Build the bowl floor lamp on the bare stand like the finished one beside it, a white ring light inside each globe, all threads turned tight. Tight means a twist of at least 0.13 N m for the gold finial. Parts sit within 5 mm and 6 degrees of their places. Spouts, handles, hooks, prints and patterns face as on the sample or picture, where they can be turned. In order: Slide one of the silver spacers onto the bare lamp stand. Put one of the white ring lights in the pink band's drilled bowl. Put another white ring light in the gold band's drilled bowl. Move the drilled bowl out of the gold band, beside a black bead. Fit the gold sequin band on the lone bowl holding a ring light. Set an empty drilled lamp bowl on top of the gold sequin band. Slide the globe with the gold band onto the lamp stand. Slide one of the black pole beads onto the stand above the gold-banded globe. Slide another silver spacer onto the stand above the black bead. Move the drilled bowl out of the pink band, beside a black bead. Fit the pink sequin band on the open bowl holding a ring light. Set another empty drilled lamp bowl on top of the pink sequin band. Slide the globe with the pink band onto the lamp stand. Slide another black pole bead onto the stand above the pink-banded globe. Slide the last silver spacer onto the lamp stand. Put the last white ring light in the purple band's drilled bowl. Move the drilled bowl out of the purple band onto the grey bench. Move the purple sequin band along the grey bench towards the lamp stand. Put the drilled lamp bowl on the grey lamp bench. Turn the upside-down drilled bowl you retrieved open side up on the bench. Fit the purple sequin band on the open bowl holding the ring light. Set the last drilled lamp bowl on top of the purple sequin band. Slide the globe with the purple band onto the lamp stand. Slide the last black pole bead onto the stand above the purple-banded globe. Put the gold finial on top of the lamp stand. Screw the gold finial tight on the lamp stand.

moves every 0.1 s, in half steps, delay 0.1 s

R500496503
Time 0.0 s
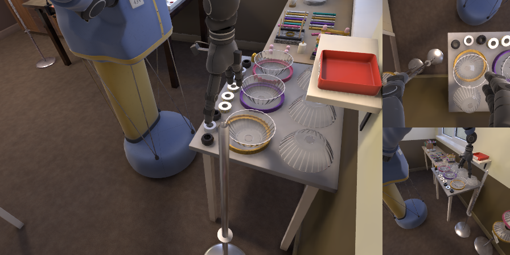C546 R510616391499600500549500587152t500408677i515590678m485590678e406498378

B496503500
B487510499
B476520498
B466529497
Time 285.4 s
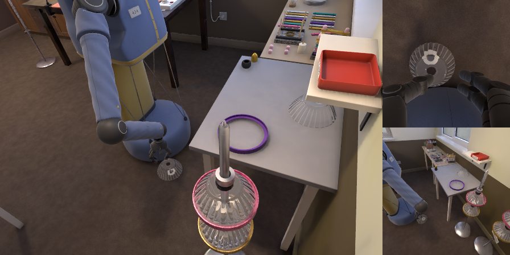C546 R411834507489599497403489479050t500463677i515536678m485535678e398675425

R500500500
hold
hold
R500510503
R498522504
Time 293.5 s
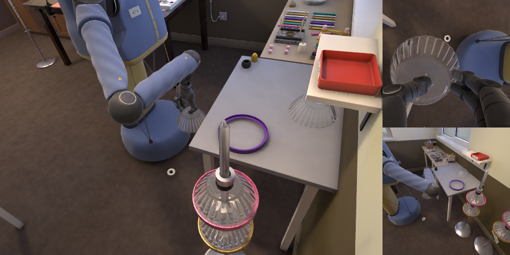C546 R466732516488599511428483567032t500464676i515519678m485519678e427635413

R531404526500522500500e543432500
R529404527500522500500e541428501
R529404527501522501500e538428504
R529404527501522501500e535426504
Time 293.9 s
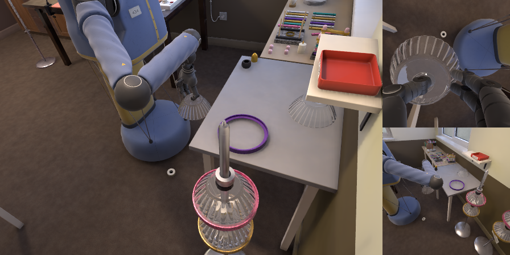C546 R473712522490599514440483578032t500464676i515519678m485519678e437621414

R529402527501524501500e532428506
R531402526500524500500e531426508
R531404526500522500500e525432507
R529404527501522501500e524428509
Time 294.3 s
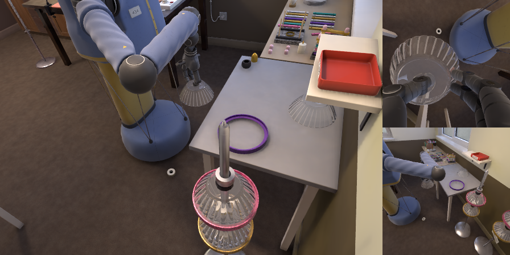C546 R479692527493599515454483587032t500464676i515519678m485519678e446605415

R529404527501524501500
R532406525500524500500
R544412520500524500500e516432512
R556424512501522501500e512434513
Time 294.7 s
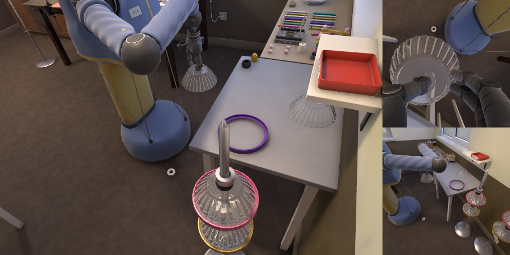C546 R487671532495599516470483594032t500464676i515519678m485519678e451589418

R569446500501520501500e504428510
R579466489500518500500e498416510
R580484482500516500500e495408512
R584494477499514499500e496404517
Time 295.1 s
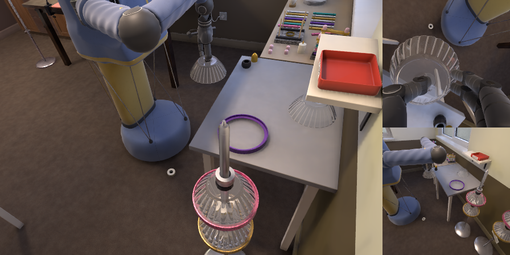C546 R502662531497598517485483597032t500464676i515519678m485519678e454573422

R585502473499514499500e502424520
R582504473500512497500e505464514
R580504472500512497500
R574504475500512497500
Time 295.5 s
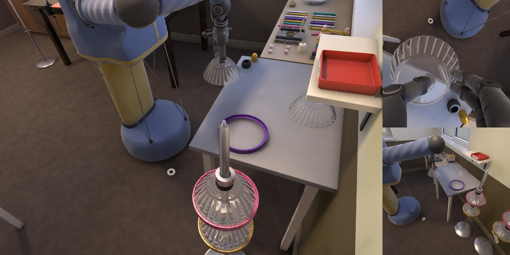C546 R520662525498598518494482598032t500464676i515519678m485519678e455557426

R556504482499510499500
R535502491
R514498498499502499500
R504498502
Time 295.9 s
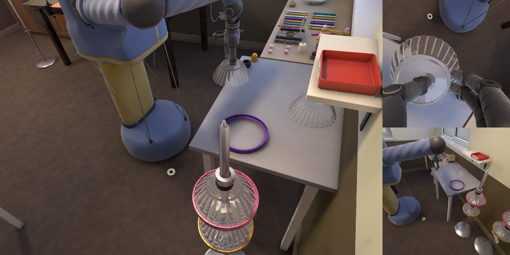C546 R531663521499598518499482598032t500464676i515519678m485519678e459558428

hold
R497498503499500499500
hold
R500498503
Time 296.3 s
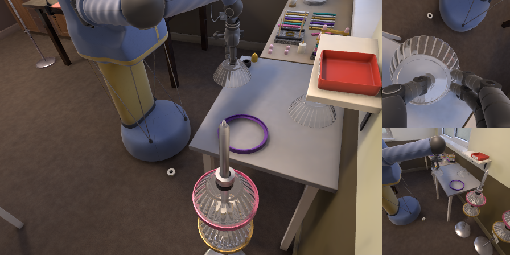C546 R531663521500598517500483598032t500464676i515519678m485519678e459559428

R501506504
R501514504497500500500
R501526504494500500500e515504511
R500532506492500499500e519488518
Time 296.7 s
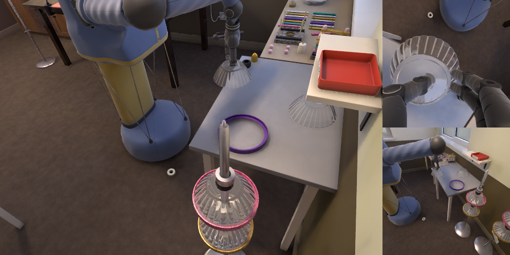C546 R531666522500599516500484599032t500464676i515519678m485519678e460559429

R498526504e512480516
R500516503497500500500e506486510
R499514501e504496504
R500510503t500505499i500495498m500496498e503506500
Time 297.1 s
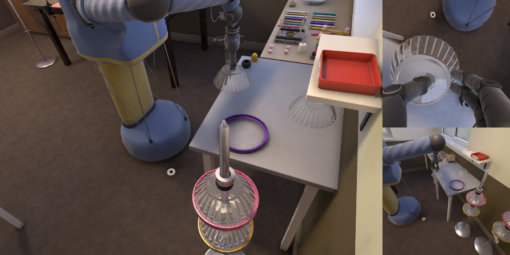C546 R531672522500599513500487599032t500464676i515519678m485519678e462556432

R500506503t500502500i500498500m500499500
R500502506t500499500i500501500m500501500
R498500507t500498500i500503500m500502500
R499498508t500497500i500504500m500504500
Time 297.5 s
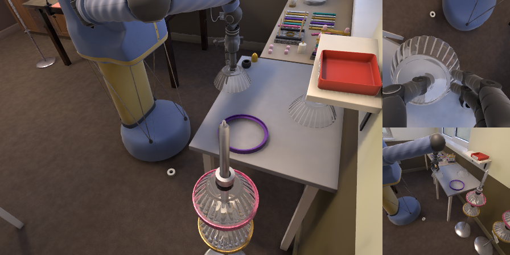C546 R531672522500599513500487599034t500463676i515519678m485519678e463556432

R498494507t500497500i500506500m500505500
R498490507t500488500i500520500m500520500
R500486506t500486500
R500482506t500490500m500515500
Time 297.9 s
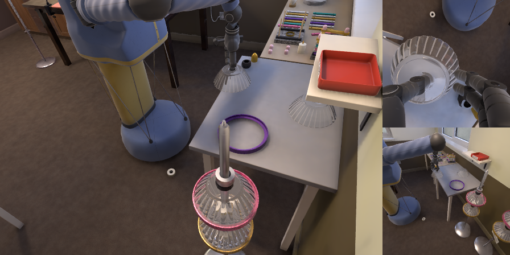C546 R531671523500599513499487599053t500455676i515530678m485530678e463556433

R500480503t500497500i500506500
R500478503t500502500
R500476503t500504500
R498474504t500506500
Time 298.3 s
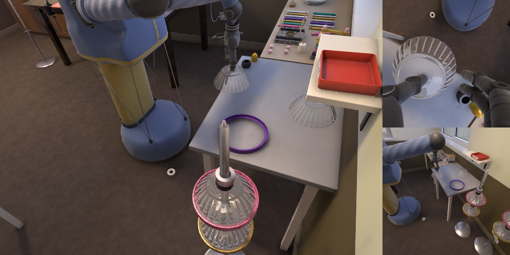C546 R531668523500599513499487599068t500450676i515540678m485540678e463554433

R498478504t500507500
R500484503t500506500
hold
hold
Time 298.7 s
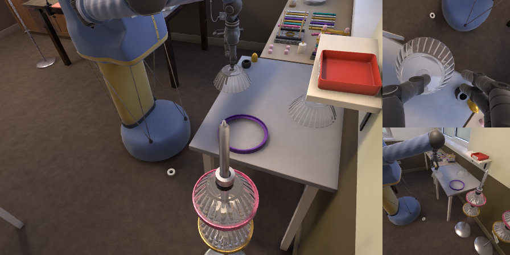C546 R531664524500599513499487599061t500457676i515540678m485540678e462552433

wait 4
R497496503
hold
R498498504
hold
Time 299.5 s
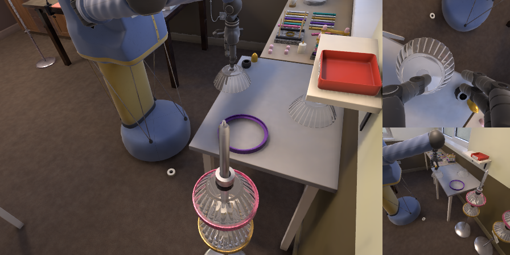C546 R531664524500599513500487599060t500458676i515540678m485540678e462552433

R500498503
hold
R497496503503498497500
R493494504507496496500t500504500i500496500m500496500
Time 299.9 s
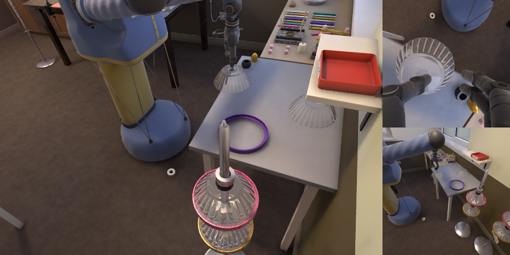C546 R531664524500599513499487599060t500458676i515540678m485540678e462552433

R487488506515492492500t500512500i500489500m500488500e457514460
R480482510521488487500i500489500
R471478512528488483500t500501500i500499500m500499500
R464478516532488482500t500504500i500497500m500497500
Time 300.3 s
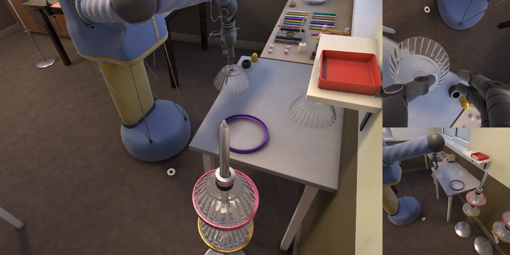C546 R528661525506597525492476597040t500468676i515531678m485530678e454554426

R456480517534488484500t500501500i500501500m500499500
R452484521535490485500t500505500i500497500m500496500
R449492521536492484500t500506498i500495499m500495499
R448502519535496482500t500500501i500501500m500500501e386582440
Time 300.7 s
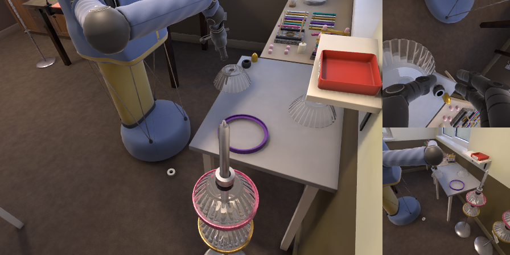C546 R519657530514587548481455587038t500470676i515531678m485529678e435566412

R447514515535500482500t500502500i500498500m500498500e380592446
R447526515537502481500t500499501i500499501m500500501e375602455
R450538510535506480500t500502499m500498499e370602465
R451546508535508480500t500499500m500499500e371606472
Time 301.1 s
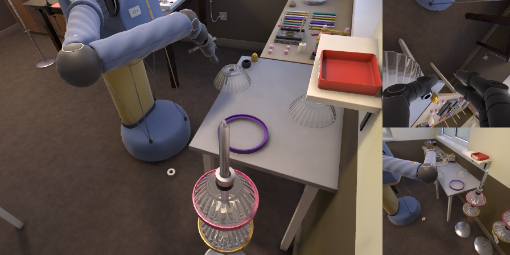C546 R508661533525570567473438574034t500471676i515529678m485528678e412584401

R456552504532510479500m500500499e369608482
R460560500531512478500t500499501m500501500e376602492
R466560495528516475500e384584501
R471562494526518475500e396574506
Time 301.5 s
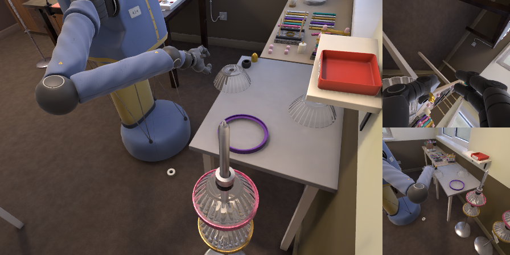C546 R499672534540548578468427561034t500471677i515528678m485527678e387604397

R476558491524518476500e413566510
R482558489523520475500e423566512
R487556488522522473500e437568516
R488552487519522473500
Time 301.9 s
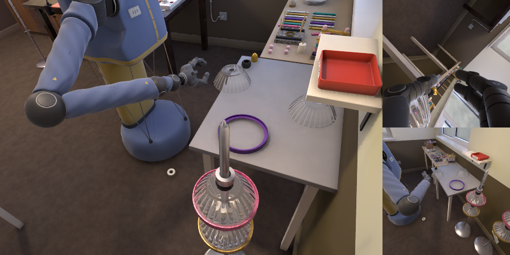C546 R496683531557526578462424553034t500471677i515528678m485528678e370618399

R492544485517524471500
R498540486516524470500
R502536487516522470500
R504530486515522471500
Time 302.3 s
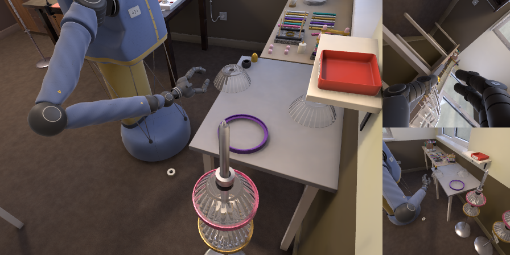C546 R495691527572504569455426550034t500471677i515528678m485528678e362633403

R505524488513524470500
R506520489512524468500
R509516489512524468500
R512510489511522467500
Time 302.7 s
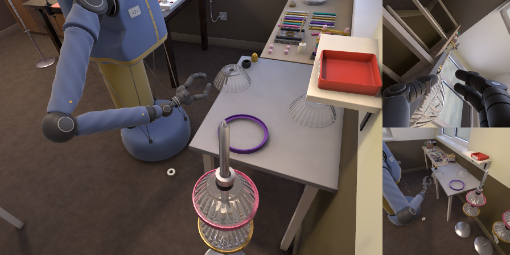C546 R497696524580482557448432552034t500471677i515528678m485528678e362649409

R513508494509522468500e526586544
R514506495509522468500e530588549
R514502498508522466500e529590554
R513500499509522465500e529592560
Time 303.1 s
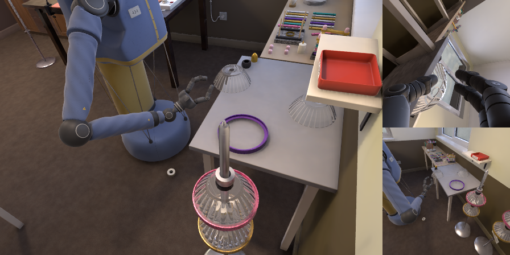C546 R500697521581460543441442556034t500471677i515528678m485528678e366666417

R511498501509520468500
R511500504506516471500
R508500506504512478500
R505498506504510486500
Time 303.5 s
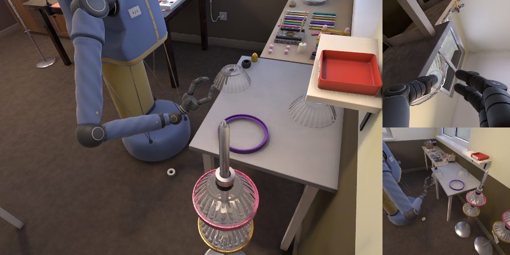C546 R502697520575441531437453561034t500471677i515528678m485528678e372682429

R501498504502506493500
hold
hold
R510492505
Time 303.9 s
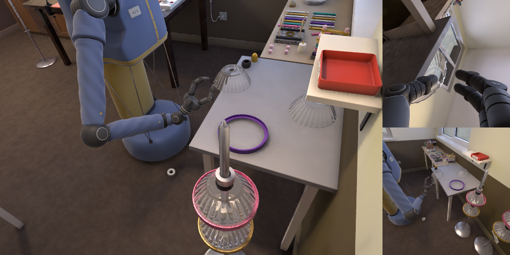C546 R502697520573437528437455563034t500471677i515528678m485528678e374687433

R521484508
R529476512
R532474515
R529474515
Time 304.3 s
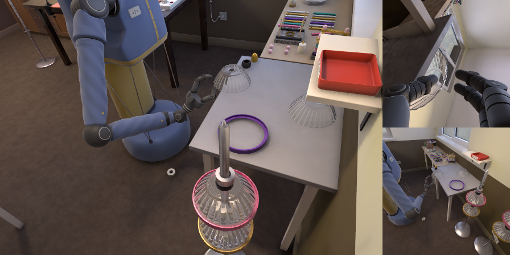C546 R506694522573437528437455563034t500471677i515528678m485528678e376687433

R523476511
R521478508
R521478508
R519480510e520496498
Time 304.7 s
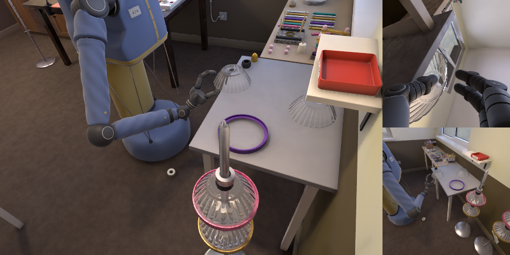C546 R512689524573437528437455563034t500471677i515528678m485528678e380687433

R516484510
R509490508
R501496504
hold
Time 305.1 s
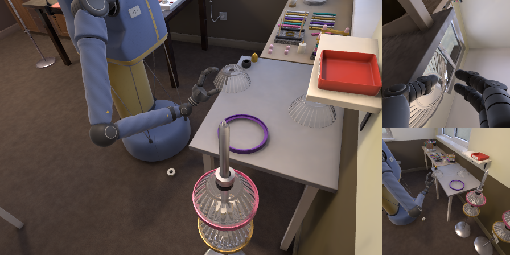C546 R515686525573437528437455563034t500471677i515528678m485528678e383687433

Rt500505500i500496500m500497501
Rt500506500i500495500m500496501
Rt500506500i500495500m500495500
Rt500506500i500495500m500494500
Rt500506500i500495500m500494500
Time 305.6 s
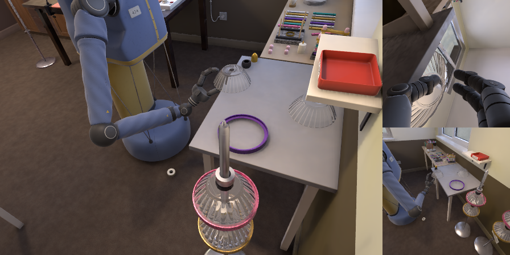C546 R514687525573437528437455563025t500476677i515524678m485524679e383687433

Rt500506500i500495500m500494500
Rt500506500i500495500m500494500
Rt500506500i500495500m500494500
Rt500506500i500495500m500494500
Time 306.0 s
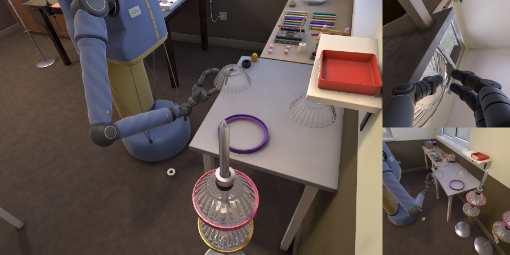C546 R514687525573437528437455563012t500483677i515518678m485518678e383687433

Rt500506500i500495500m500494500
Rt500505500i500495500m500494500
Ri500495500m500494500
Rt500501499i500494499m500499499
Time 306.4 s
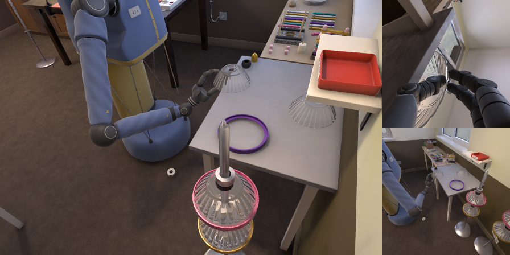C546 R514687525573437528437455563000t500490677i515513678m485512679e383687433

Rt500507497i500496498m500494497
Rt500518490i500489494m500486493
Rt500528484i500481490m500479489
Rt500529483i500479490m500477489
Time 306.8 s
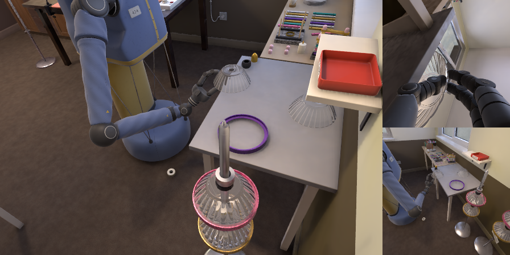C546 R514687525573437528437455563000t500491676i515510678m485510678e383687433

Ri500479490m500477489
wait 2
R500488503
R499478501
R493464504
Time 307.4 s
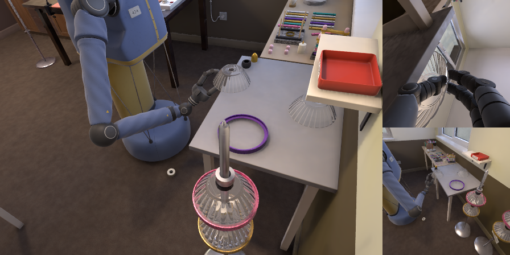C546 R514685525573437528437455563000t500492676i515510677m485509678e383687433

R490456506
R490458506
R491466505e499484487
R496480504
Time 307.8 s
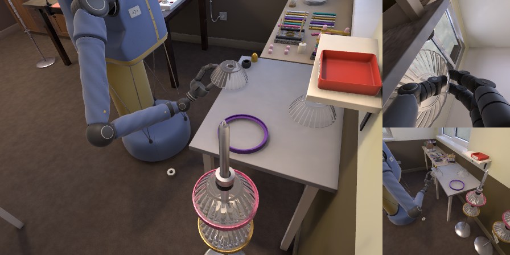C546 R513677526573437527437454563000t500492676i515510678m485509678e382684430

hold
R498498504
hold
hold
R499494501496500498500
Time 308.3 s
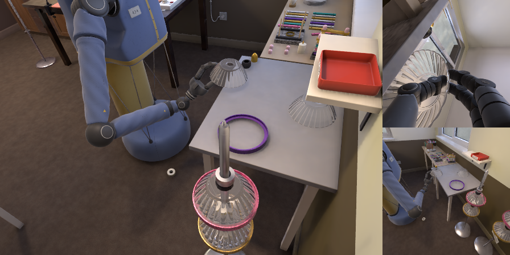C546 R512676526573437528437455563000t500492676i515510678m485509678e382682429

R500492500490502498500
R499488499482506497500
R497486497473510494500
R498484494468512494500
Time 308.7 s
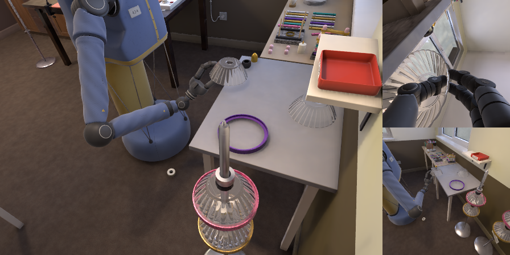C546 R512674525573439531438462569000t500492676i515510678m485509678e382680427

R495484494463512495500
R495484491462510496500
R495484491462508496500e489434457
R496484490462508499500e487432458
